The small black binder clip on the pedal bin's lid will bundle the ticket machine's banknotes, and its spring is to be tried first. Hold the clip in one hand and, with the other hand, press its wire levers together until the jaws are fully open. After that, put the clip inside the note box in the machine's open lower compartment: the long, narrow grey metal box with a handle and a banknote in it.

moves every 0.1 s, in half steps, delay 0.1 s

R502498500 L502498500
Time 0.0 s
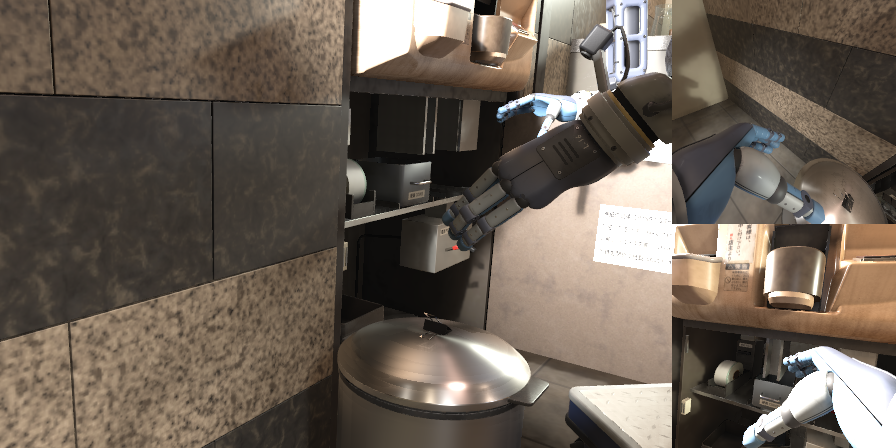C512 R593506545427557463435457563081t513490603i518589604m503590605r489590602e636413542 L539523388483564575588475541081t513510603i518411604m503411605r489410602e587410356

Rm500499500
Ri498500500m500484499r500491501
Ri496500500m500463488r500464495
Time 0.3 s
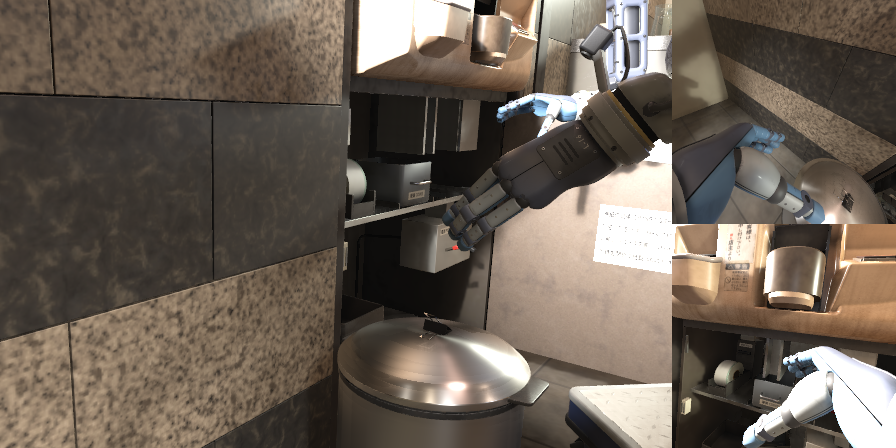C512 R593506545427557463435457563081t513490603i517589604m503586605r489589602e636413542 L539523388483564575588475541081t513510603i518411604m503411605r489410602e587410356

Ri496500500m501452468r502446473
Ri497500500m502462463r502455456
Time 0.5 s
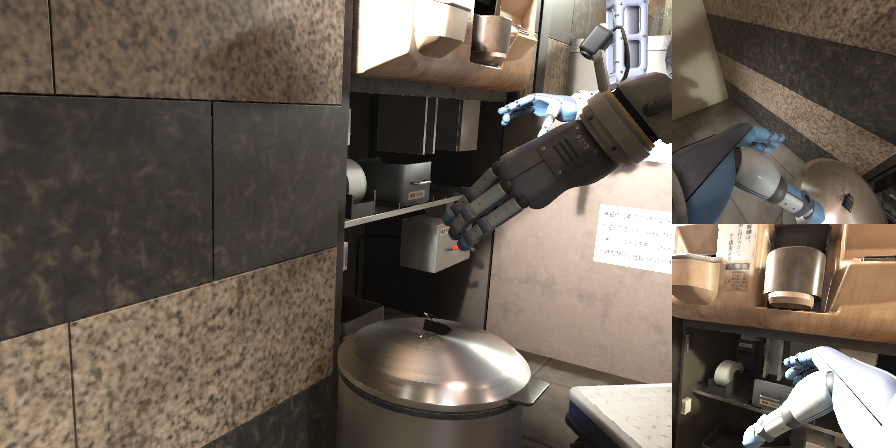C512 R593506545427557463435457563069t513490603i515589604m503555594r489556598e636413542 L539523388483564575588475541081t513510603i518411604m503411605r489410602e587410356

Rm502482471r502477459
Rm501495487
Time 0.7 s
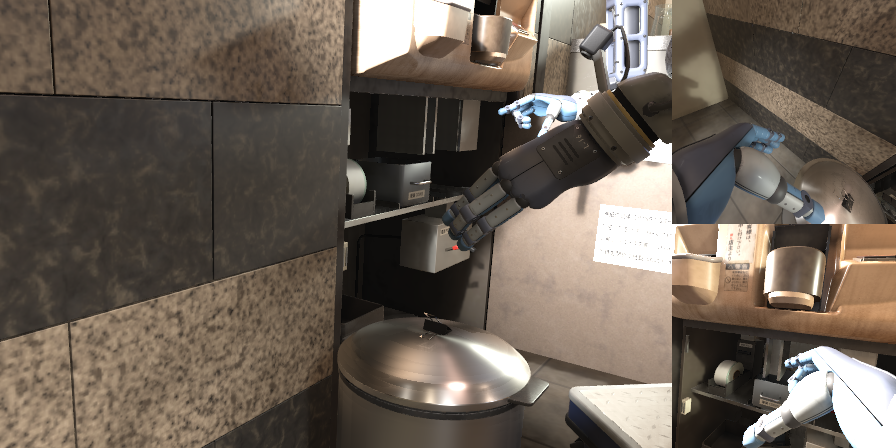C512 R593506545427557463435457563061t513490603i513589604m505537570r491534564e636413542 L539523388483564575588475541081t513510603i518411604m503411605r489410602e587410356

Rm500498494r500500493
Rm500500496r500500497
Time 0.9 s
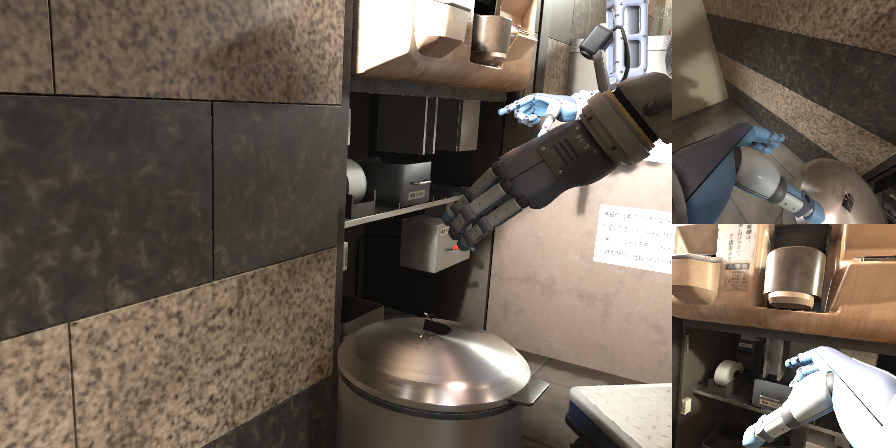C512 R593506545427557463435457563060t513489603i513589604m505536566r491533557e636413542 L539523388483564575588475541081t513510603i518411604m503411605r489410602e587410356

Lm500501500
Li498500500m500516499r500509501
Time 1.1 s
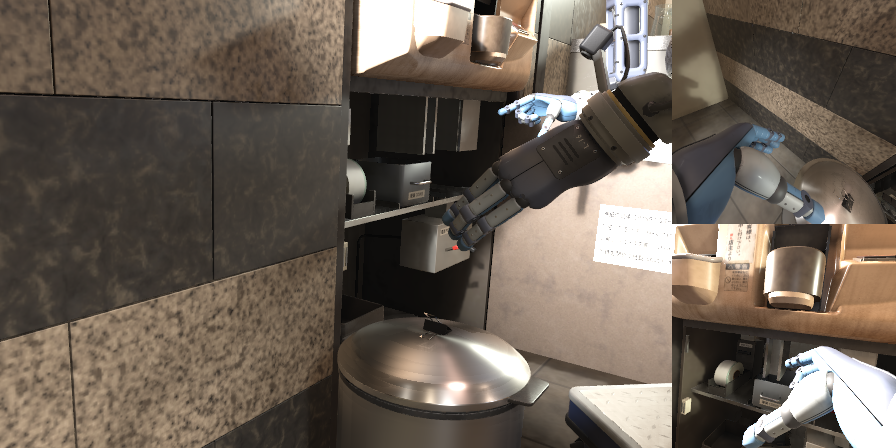C512 R593506545427557463435457563061t513489603i513589604m505536563r491533556e636413542 L539523388483564575588475541081t513510603i518411604m503411605r489410602e587410356

Li496500500m500537488r500536496
Li496500500m501548468r502554473
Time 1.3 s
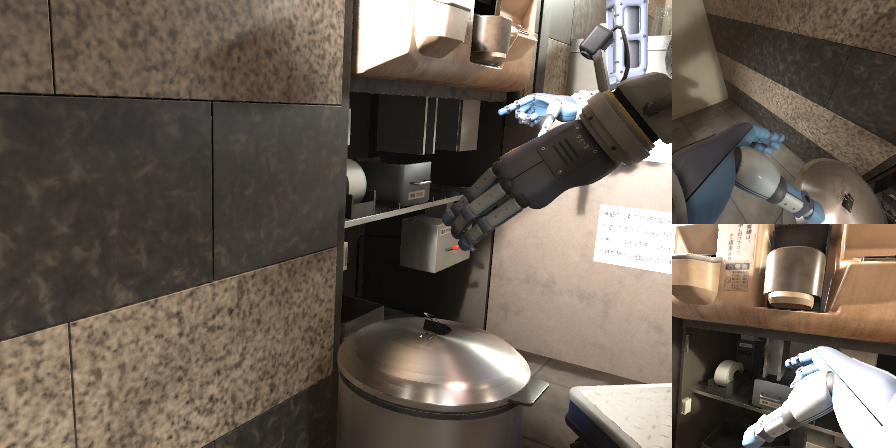C512 R593506545427557463435457563061t513489603i513589604m505537563r491533556e636413542 L539523388483564575588475541079t513510603i516411604m503427604r489421603e587410356

Li497500500m502537463r502546457
Lm502518471r502524461
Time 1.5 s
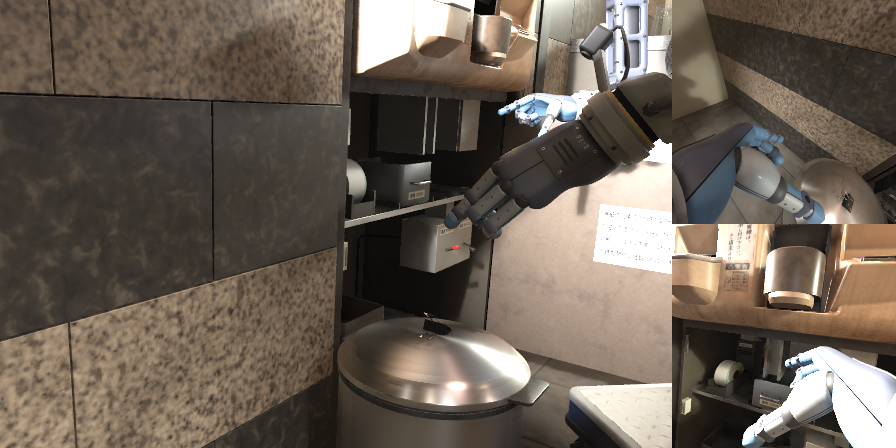C512 R593506545427557463435457563061t513489603i513589604m505537563r491533556e636413542 L539523388483564575588475541062t513510603i514411604m505461573r491466571e587410356

Lm501505487
Lm500502494r500501493
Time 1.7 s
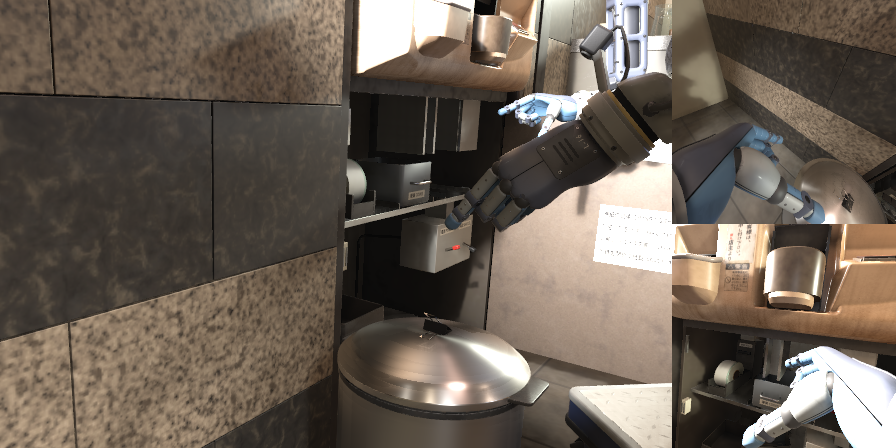C512 R593506545427557463435457563061t513489603i513589604m505537563r491533556e636413542 L539523388483564575588475541061t513511603i513411604m505463567r491467561e587410356

Rt500501500i500499500 Lt500499500i500501500m500500496r500499495
R488504491493496497500t500512501i499489501 L496498499498500499500t500489501i499511501
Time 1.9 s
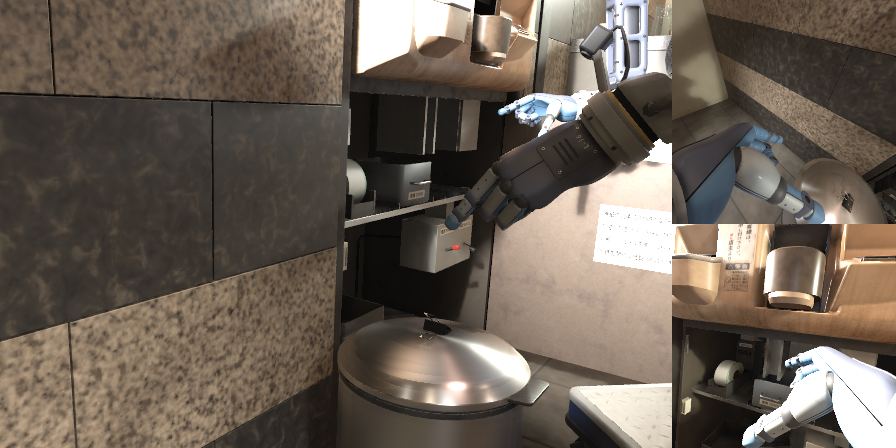C512 R593506545427557463435457563060t513490603i513588604m505537563r491533556e636413542 L539523388483564575588475541060t513510603i513412604m505464564r491467558e587410356

R464510478484492493500i500487501 L489496498493498496500t500488501i500513501
R442516462477488489500t500507501i500494501 L483496498490498492500t500485501i500515501
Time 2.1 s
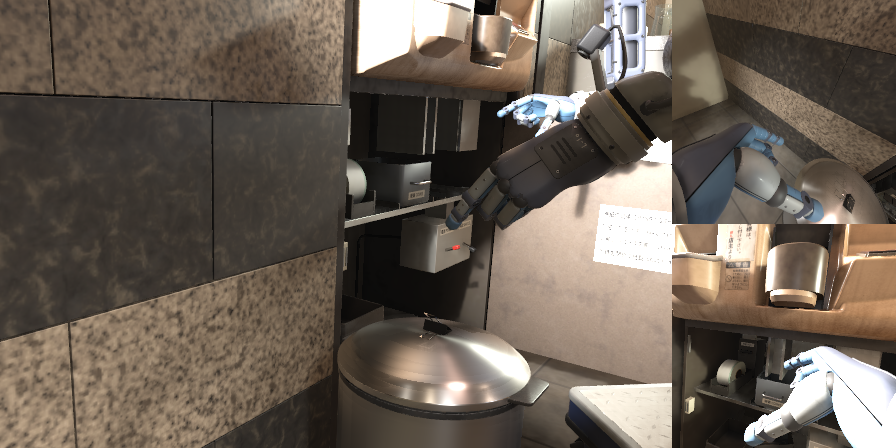C512 R589507542429557458433462563048t513498604i513580605m505537563r491533556e634413542 L537523388484566574587474542048t513502604i513420605m505463563r491466556e587409357

R427520451472486484500t500516501i500485501m500500498r500501499 L481496496488498491500i500503500
R417520441471488480500t500506500i500495500m500500499r500501500 L476496495486498491500t500486500i500514500m500500498r500500499
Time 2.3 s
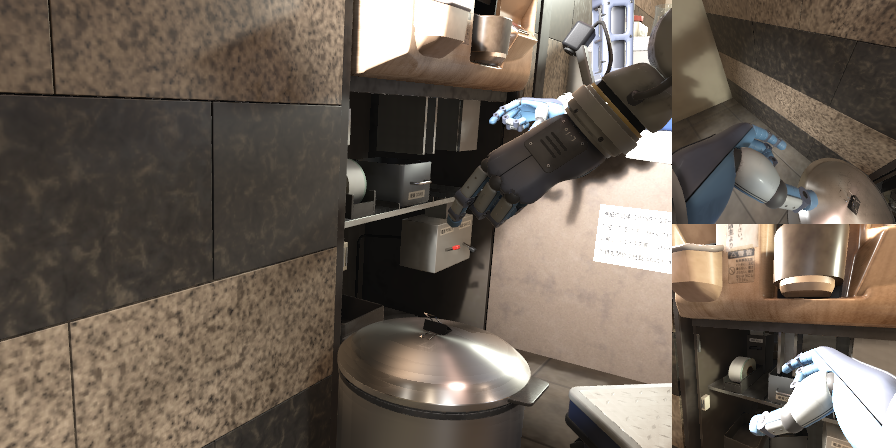C512 R582510537435556449427473563043t513501605i513577606m505537562r491534555e627413541 L535523388486569571586473544038t513496605i513426605m505463563r491466556e586407360

R415518433472490478500t500503500i500497500 L474494496485498489500t500495500i500504500m500500499
R419516426476494475500t500503500i500497500 L475494498485496487500t501485499i501516499m500500499
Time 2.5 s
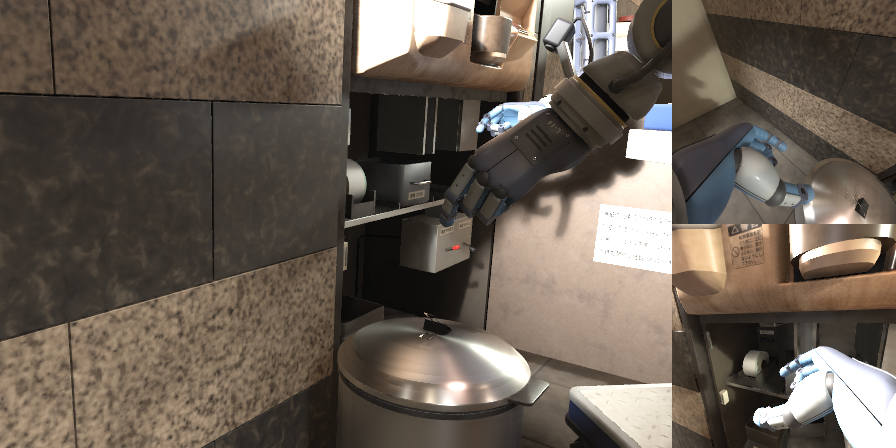C512 R572512530441555441423485562034t513507605i513571606m505537562r491534555e619412538 L533523387488574567584472546029t513489605i513433605m505463562r491466555e586406364

R424514421477498472500t500499500i500501500m500500501 L472494496485496487500t500501500i500498500m500500501
R429512416483500471500 L473494498486496485500r500500501
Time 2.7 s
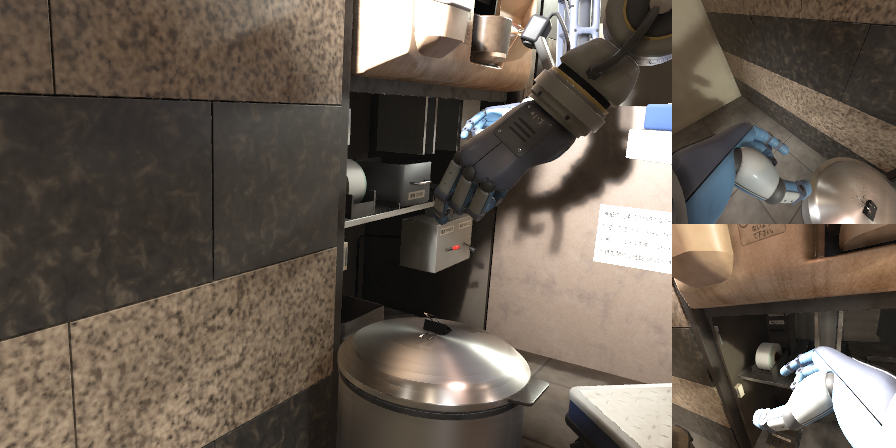C512 R564514522447555435422499562033t513508605i513570606m505537562r491534556e611410534 L530522387491578562582471549021t513484604i513438605m505463562r491466555e585404367

R432512411489500472500 L475496498488496484500
R434516411496502472500 L475494500490496484500
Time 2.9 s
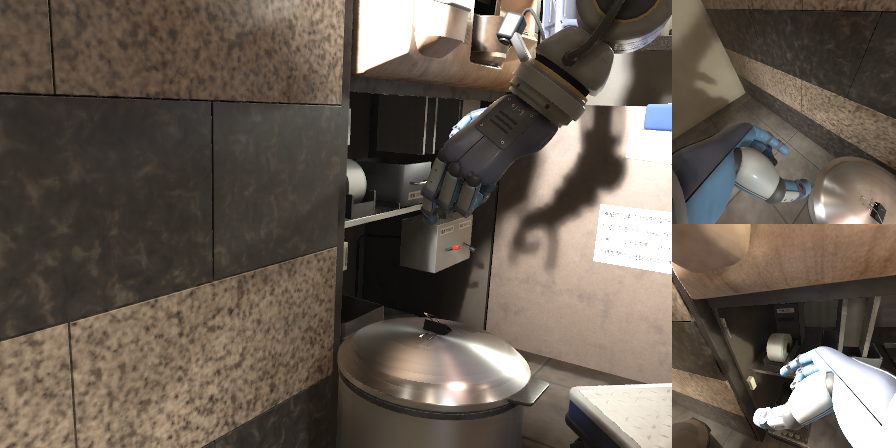C512 R557515512453557433422510562035t513507605i513572606m505537562r491534556e604408528 L527522386494581558580468551029t513489605i513432605m505463562r491466556e585403370

R436518410500504475500 L475494498490494482500t500502500
R436518410503506479500 L475494498492494481500
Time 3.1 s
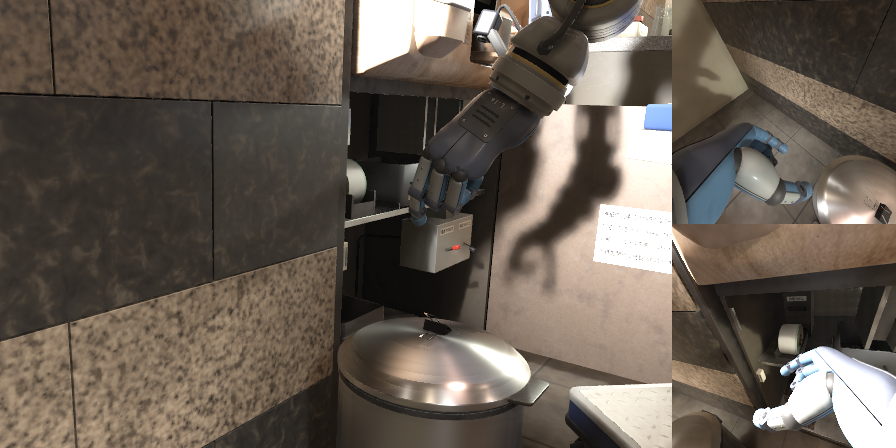C512 R550517503458562433424517563035t513506605i513572606m505537562r491534556e596406521 L524522386499583555576465554030t513490605i513431605m505463562r491466556e585403370

R438518410506508480500 L475494500495496481500
R436512408508508482500 L475492500497496480500
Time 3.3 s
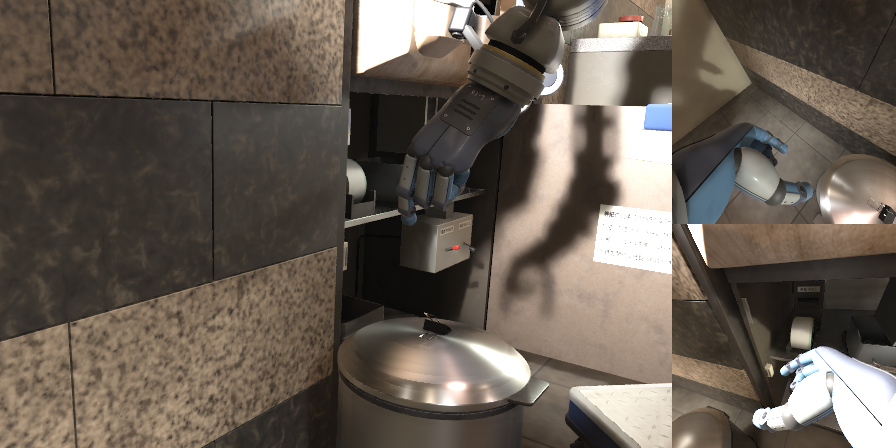C512 R543520493461566435427522565036t513506605i513572606m505537562r491534556e588405513 L522522386504584554573461556031t513490605i513431605m505463562r491466556e585405368

R436506408511508485500 L476492502497496480500
R438500408512508489500e441486378 L476492503500496482500
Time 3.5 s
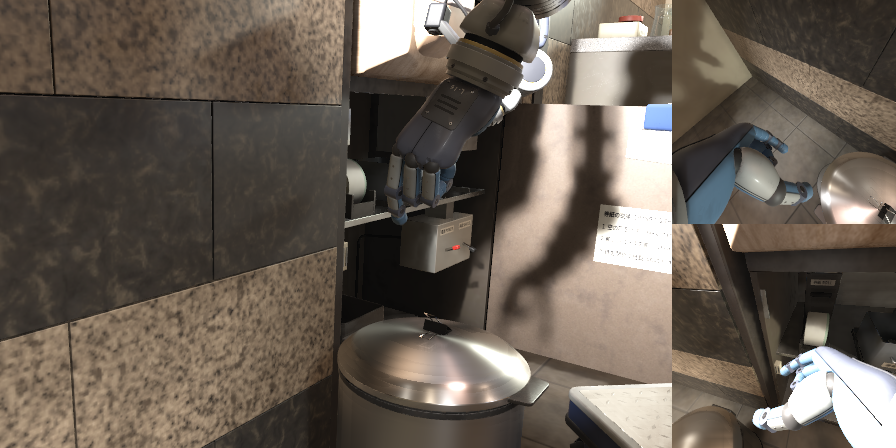C512 R536521483464570439431523568036t513506605i513572606m505537562r491534556e581404502 L519521386509584553569456558031t513491605i513431605m505463562r491466556e584407365

R441496405512508491500 L477492505504498481500
R448498401511508495500 L477490505506498480500
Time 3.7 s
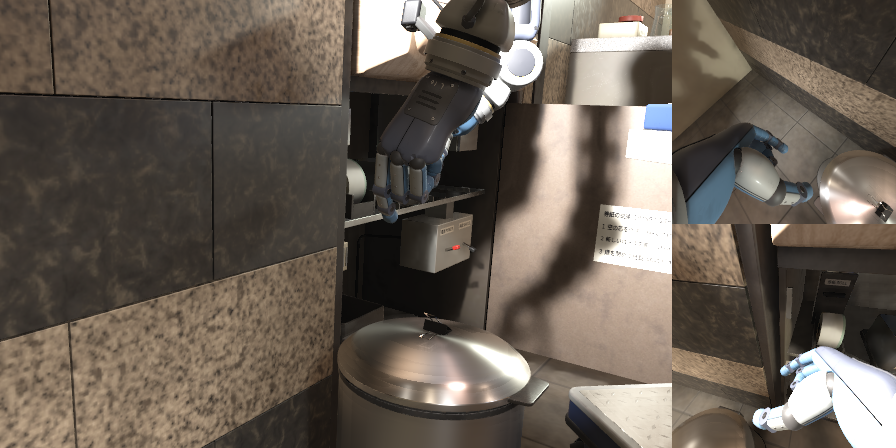C512 R530521473465574443433523571036t513506605i513572606m505537562r491534556e576402489 L516520387515583554565451558031t513491605i513431605m505463562r491466556e583410362

R460508398510506500500 L477490505508498482500
R486528403510502508500 L477490505508500482500
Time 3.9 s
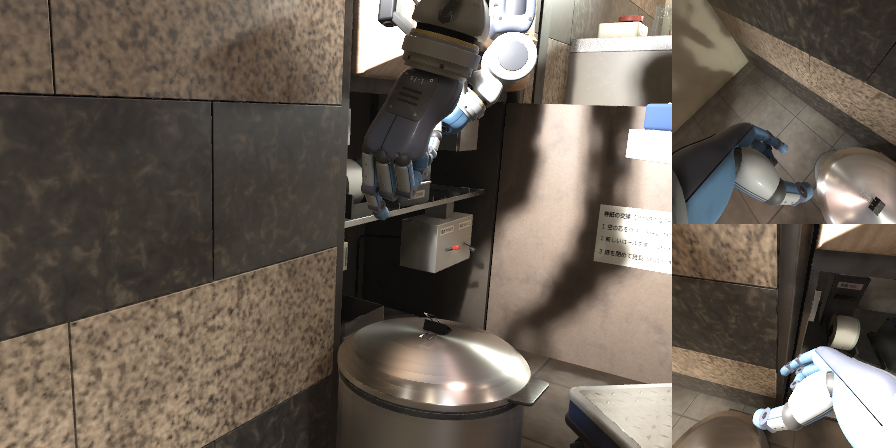C512 R525522463464576446435521573036t513506605i513572606m505537562r491534556e572403477 L514519387520580556561445557031t513491605i513431605m505463562r491466556e582414360

R512548411508496515500 L477490507510500483500
R544564432505490519500 L478488509511500485500
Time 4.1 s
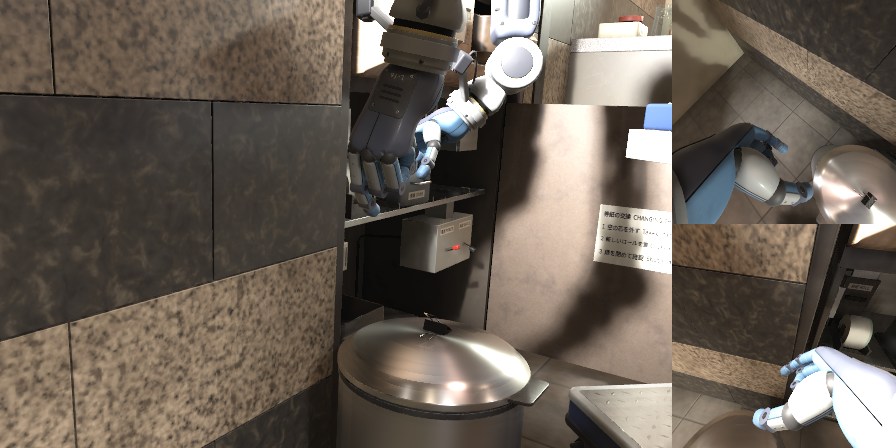C512 R526527453461576448433515573036t513506605i513572606m505537562r491534556e567409468 L512518388525577559557439555031t513491605i513431605m505463562r491466556e580418359

R566570458501484522500 L477488507511502485500
R579574476497482523500 L479490509511502487500
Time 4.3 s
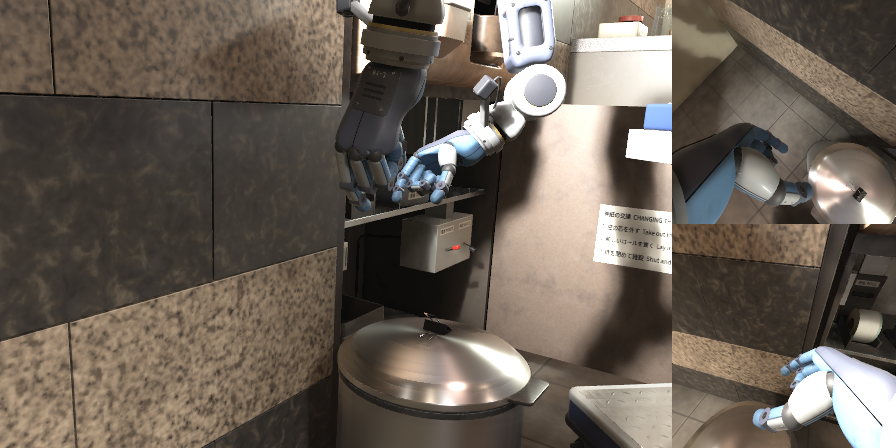C512 R532534448458573447428509569036t513506605i513572606m505537562r491534556e560421465 L509517389530573562553434552031t513491605i513431605m505463562r491466556e578422358

R578576484497482523500 L482490510512502489500
R558578483498486517500 L485490508510502490500
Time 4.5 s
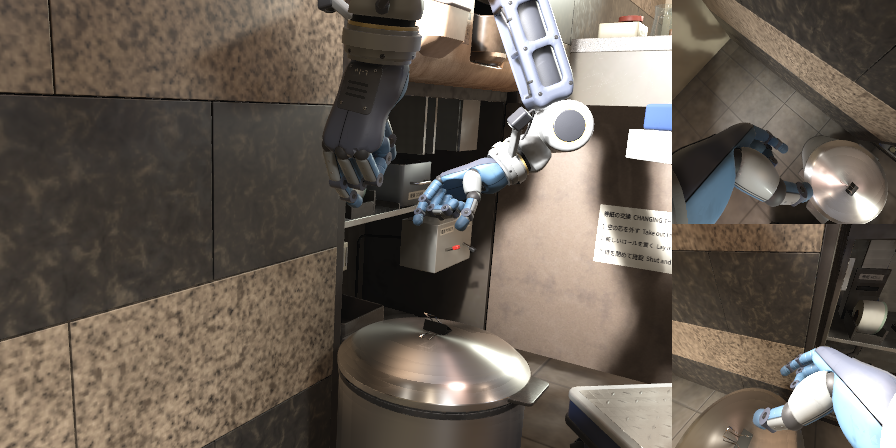C512 R541542446456569443423503564036t513506605i513572606m505537562r491534556e555436465 L507516390533569565551429549031t513491605i513431605m505463562r491466556e577426358

R525580476498490511500 L485490508510504491500
R500572471497494507500 L487492505508502492500
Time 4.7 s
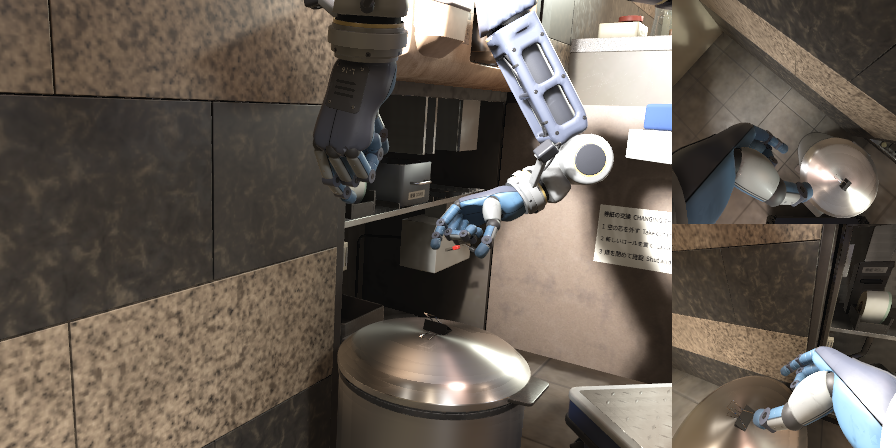C512 R544551443455567441421501561036t513506605i513572606m505537562r491534556e552449463 L506515391536565567549426546031t513491605i513431605m505463562r491466556e575429358

R488558474 L491494504507502494500
R488534482 L495494503505502497500
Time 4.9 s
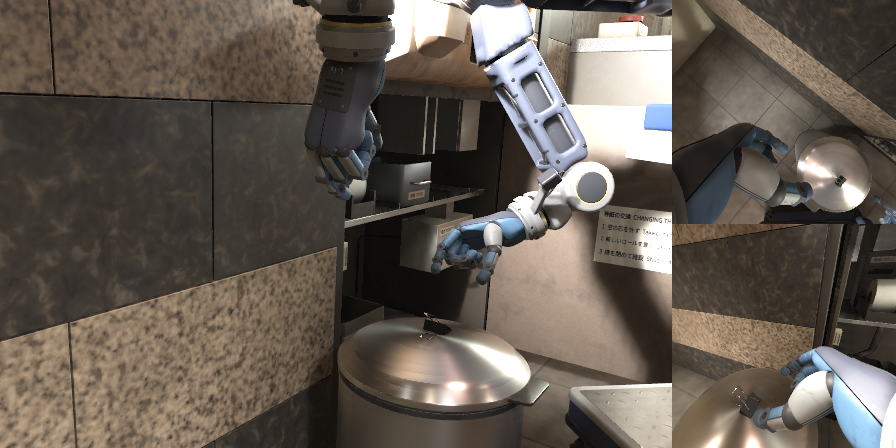C512 R543558440455566440420500560036t513506605i513572606m505537562r491534556e552457462 L504514391538562568547423544031t513491605i513431605m505463562r491466556e574431359

R494512493
Le499508496
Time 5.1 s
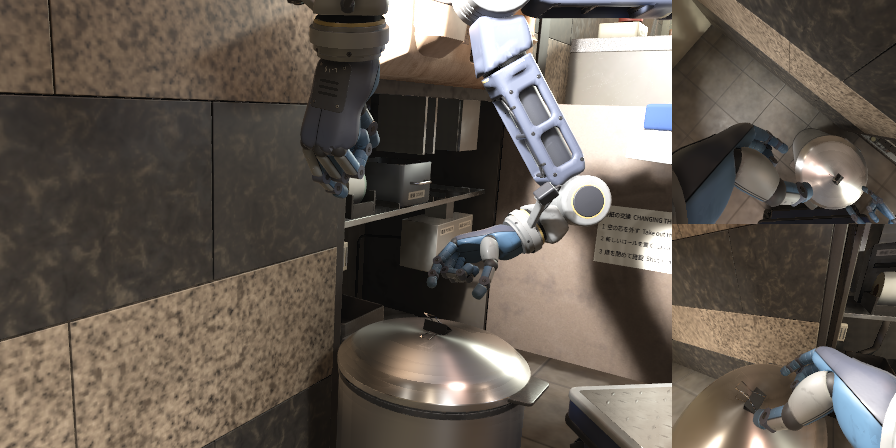C512 R542560439455566440420500560036t513506605i513572606m505537562r491534556e552458461 L504514392539561569547422542031t513491605i513431605m505463562r491466556e574432359

hold
hold
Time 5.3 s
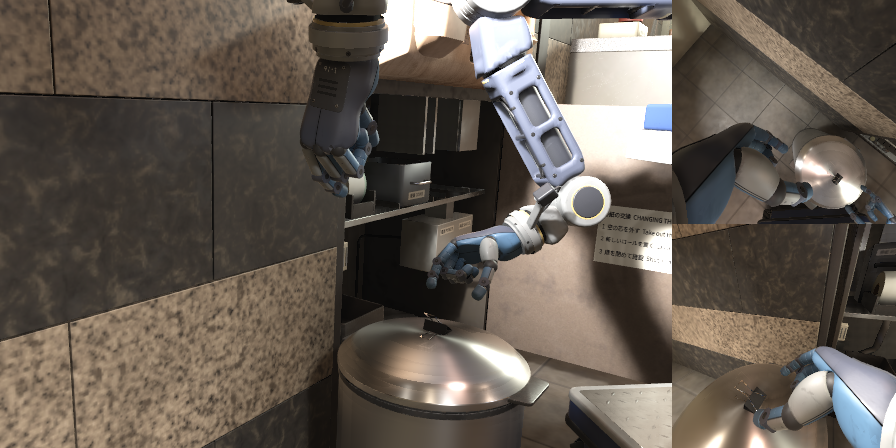C512 R542560439455566440420500560036t513506605i513572606m505537562r491534556e552458461 L504514391539561569547422542031t513491605i513431605m505463562r491466556e574433358

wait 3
L502496500
hold
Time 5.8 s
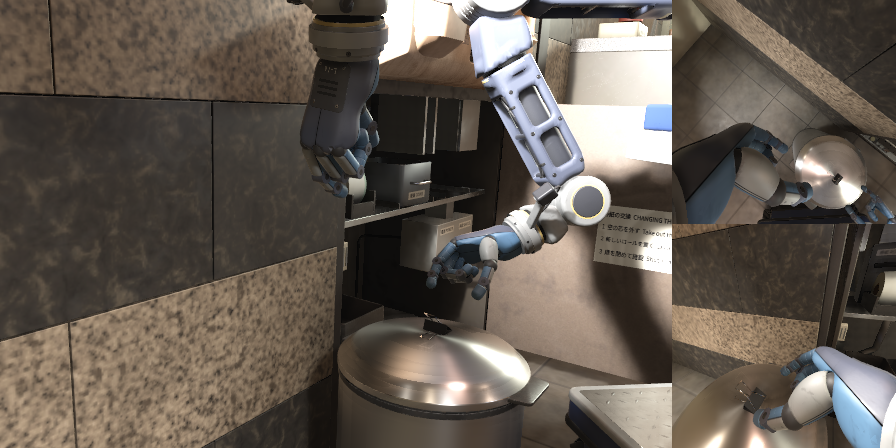C512 R542560439455566440420500560036t513506605i513572606m505537562r491534556e552458461 L504514391539561569547422542031t513491605i513431605m505463562r491466556e574433358

hold
R500500498t500499500
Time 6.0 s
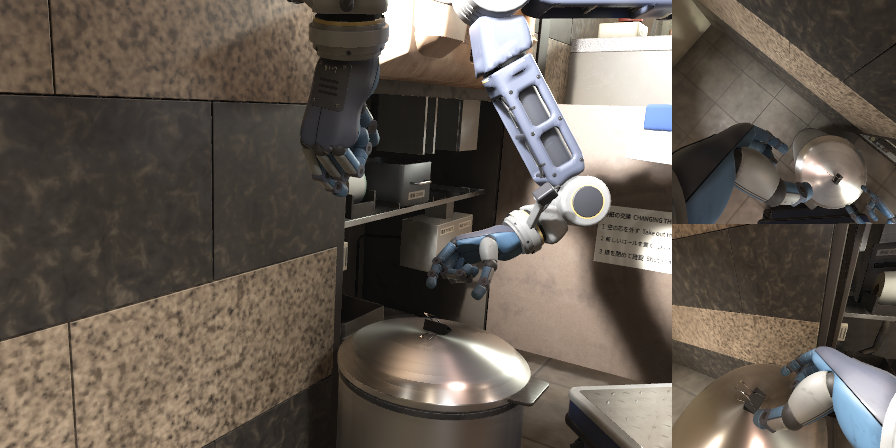C512 R542560439455566440420500560036t513506605i513572606m505537562r491534556e552458461 L504514391539561569547422542031t513491605i513431605m505463562r491466556e574433358

R491514488t500503500i500496500e500512484 Le498502500
R482532475
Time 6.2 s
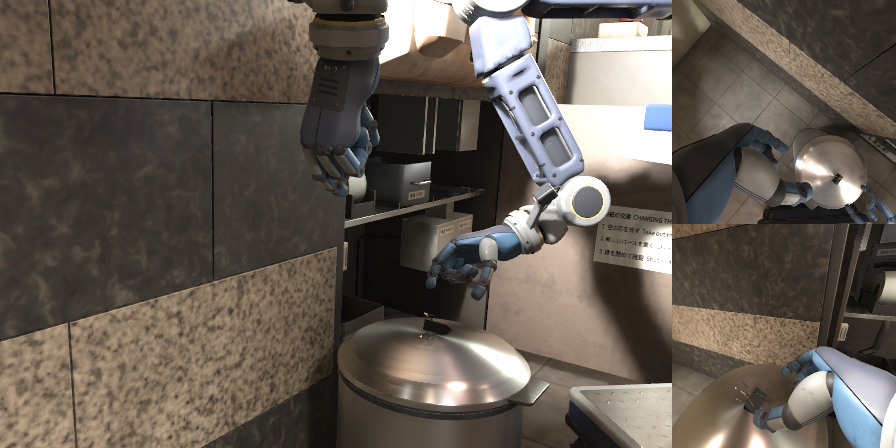C512 R541561438455566440420500560035t513506605i513572606m505537562r491534556e552459460 L504514391539561569547422542031t513491605i513431605m505463562r491466556e574433358

R479538470
R479536472t500499500i500499500
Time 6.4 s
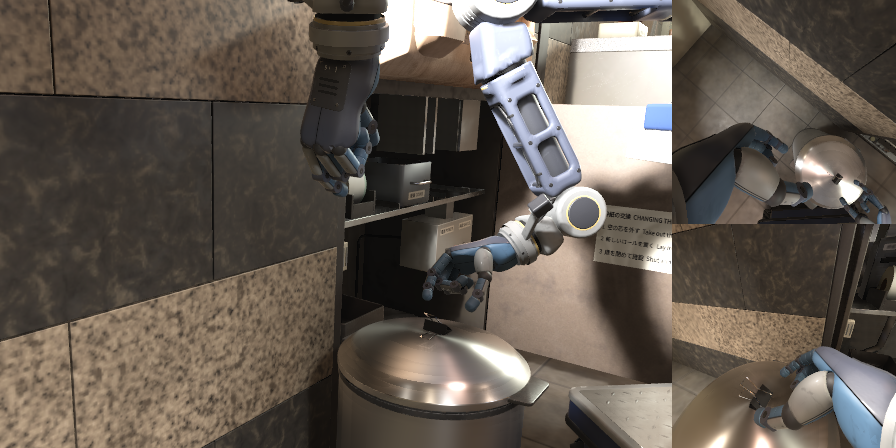C512 R539565435455566440420500560032t513509605i513569606m505537562r491534556e552462458 L504514391539561569547422542031t513491605i513431605m505463562r491466556e574433358

R482530475t500507499i500492499m500500499r500500499
R488524482t500501500i500500499m500499500r500499500
